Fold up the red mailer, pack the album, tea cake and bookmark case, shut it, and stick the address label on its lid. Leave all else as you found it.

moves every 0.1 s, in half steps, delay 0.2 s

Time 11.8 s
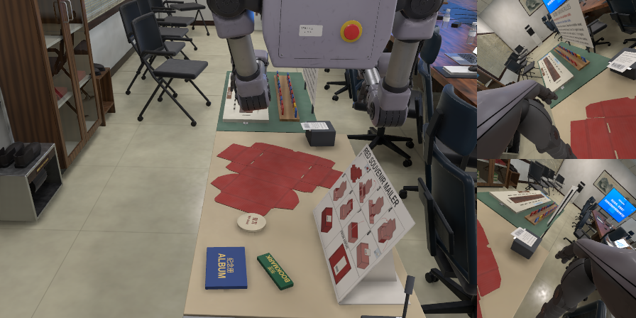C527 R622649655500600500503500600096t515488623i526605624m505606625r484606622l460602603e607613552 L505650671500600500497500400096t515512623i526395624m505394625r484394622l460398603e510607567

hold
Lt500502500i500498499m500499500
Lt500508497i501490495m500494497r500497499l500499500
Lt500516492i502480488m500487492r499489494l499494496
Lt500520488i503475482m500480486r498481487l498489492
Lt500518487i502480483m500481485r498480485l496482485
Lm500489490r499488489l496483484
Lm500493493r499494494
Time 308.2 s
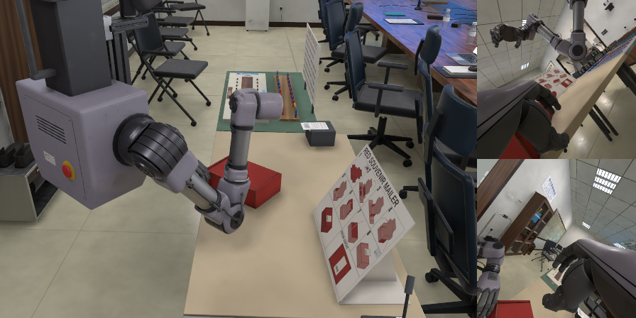C527 R498627574481582554472443577051t515514625i523579625m505580626r486579622l465580609e490674508 L462705592548579462438561549044t515483624i523424626m505424625r487424622l466423610e373689563

L513498549506494509500
L516496549506494509500
L519496548506494509500
L520498546506494509500
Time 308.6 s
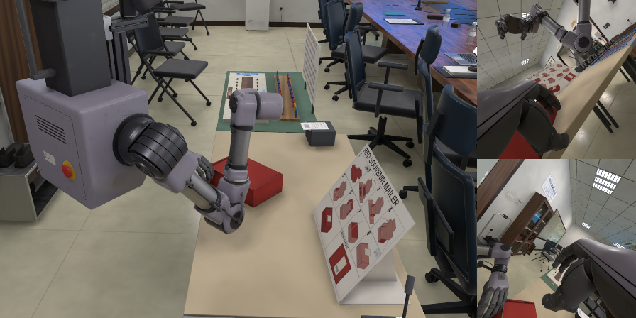C527 R498627574480582554472443577051t515514625i523579625m505580626r486579622l465580609e490674508 L465706601546582466434557548044t515483624i523424626m505424625r487424622l466423610e378687569

L521498545507494507500
L524496544507494507500
L526496544504494508500l500499499
L529496543504494508500
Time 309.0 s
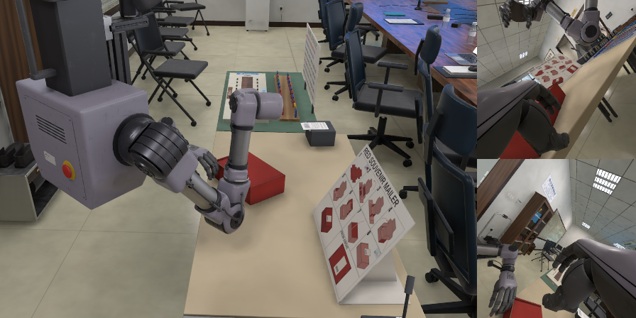C527 R498627574480582554472443577051t515514625i523579625m505580626r486579622l465580609e490674508 L469705611543586472429551548044t515483624i523424626m505424625r487424622l466424610e384684575

L530496541506492509500
L531496540506492509500
L534498536506494509500
L535498537506494509500
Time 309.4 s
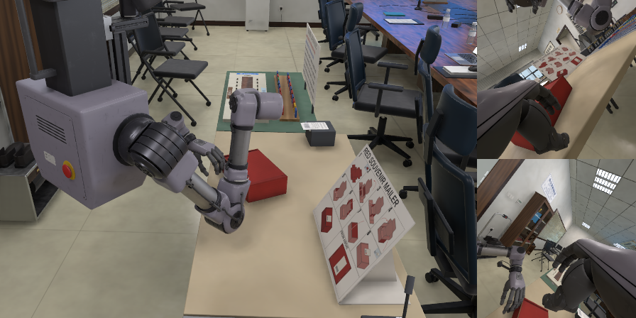C527 R498627574481582554472443577051t515514625i523579625m505580626r486579622l465580609e489674508 L474705620539589476424545546044t515483624i523424626m505424625r487424622l466423609e391679580

L538496537506494509500l500499501
L536496533504494508500
L524498518
hold
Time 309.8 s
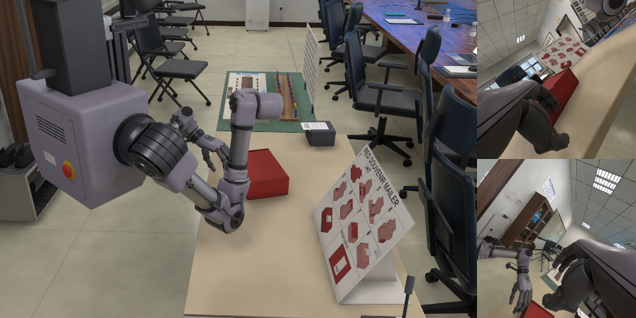C527 R498627574481582554472443577051t515514625i523579625m505580626r486579622l465580609e489674508 L482704628534592481419539544044t515483624i523424626m505424625r487424622l466423609e400674584

L498502499502500501500
hold
L500500500
hold
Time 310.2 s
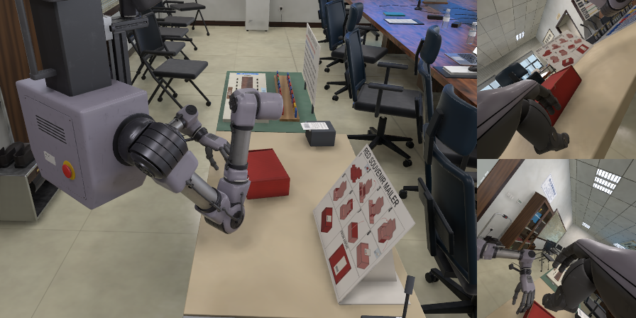C527 R498627574480582554472443577051t515514625i523579625m505580626r486579622l465580609e490674508 L483704629533593482418537544044t515483624i523424626m505424625r487424622l466423610e404671586

hold
L484486506
L468470512
L457464518
L459470519499500497500
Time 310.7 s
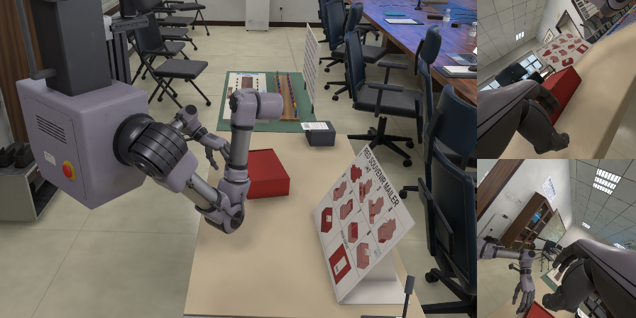C527 R498627574480582554472443577051t515514625i523579625m505580626r486579622l465580609e490674508 L483703630533593482418537544044t515483624i523424626m505424625r487424622l466423610e403671586

L464490522494498487500
L467514529489494473500
L461524537488490468500
L457518544490486467500
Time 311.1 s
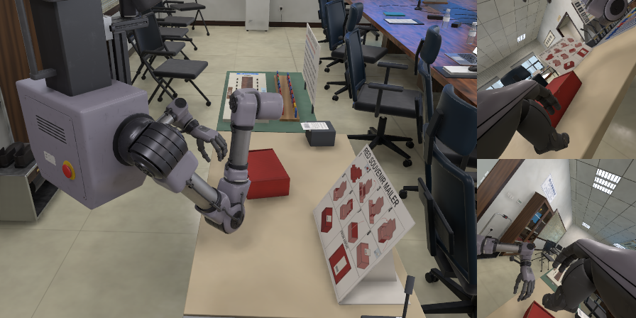C527 R498627574480582554472443577051t515514625i523579625m505580626r486579622l465580609e490674508 L475697634536591482419540543044t515483624i523424626m505424625r487424622l466423610e395672590

L455512550492482468500
L452510555491478470500
L448504557493474474500
L443502561495472475500
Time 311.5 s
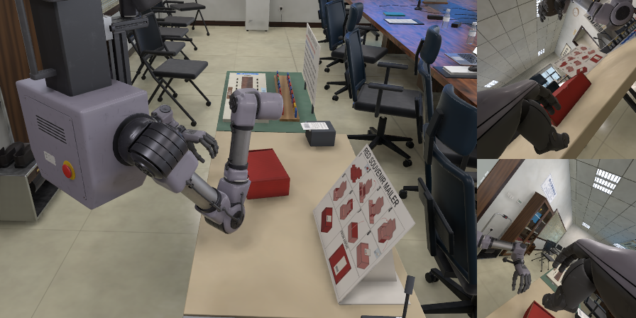C527 R498627574480582554472443577051t515514625i523579625m505580626r486579622l465580609e490674508 L467701642558579480428561532044t515483624i523424626m505424625r487424622l466423610e381672594

L443500561495472478500
L441498564496470481500
L436496568497468483500
L432494570498466484500
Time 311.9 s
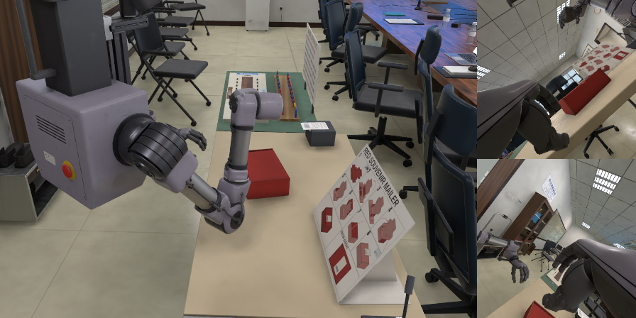C527 R498627574480582554472443577051t515514625i523579625m505580626r486579622l465580609e490674508 L456701655574566489435575516044t515483624i523424626m505424625r487424622l466423610e369670598

L430492571498466484500
L427492567499466487500
L425492568499466490500
L423492567501466491500
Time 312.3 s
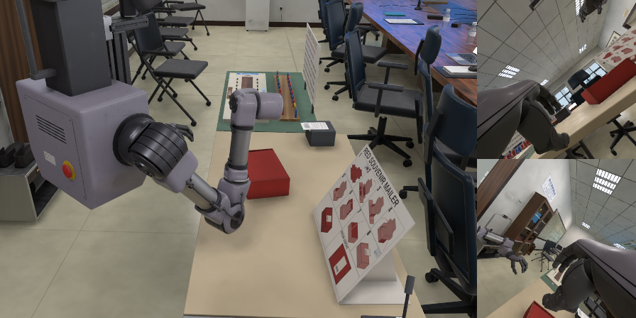C527 R498627574480582554472443577051t515514625i523579625m505580626r486579622l465580609e490674508 L443699670582557506443582500044t515483624i523424626m505424625r487424622l466423610e359667600

L424490565500468493500
L421488563500468493500
L420488560500468493500
L419490557501468496500
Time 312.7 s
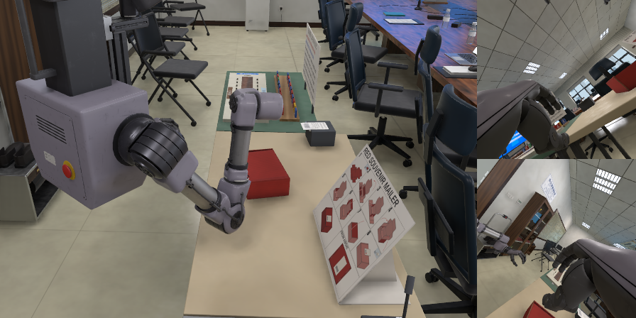C527 R498627574480582554472443577051t515514625i523579625m505580626r486579622l465580609e490674508 L427697685581552526450585486044t515483624i523424626m505424625r487424622l466423610e351663602

L419488554499468497500
L422488549501470498500
L448492533501480498500
hold
